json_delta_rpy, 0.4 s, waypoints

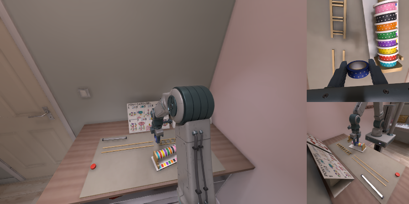R 499 19 149, 0 0 -100, -99 -14 0, 43. Base. Camera 12 134 739, 85 -16 -50, -18 -98 0

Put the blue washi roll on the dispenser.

{"arm": {"position": {"x": -33.4, "y": -148.7, "z": 19.0}, "rotation": {"roll": -0.1, "pitch": 0.5, "yaw": 3.8}, "grip": 0.38}, "base": {"forward": 0.1, "left": 0.0, "turn_left": 0.0}}
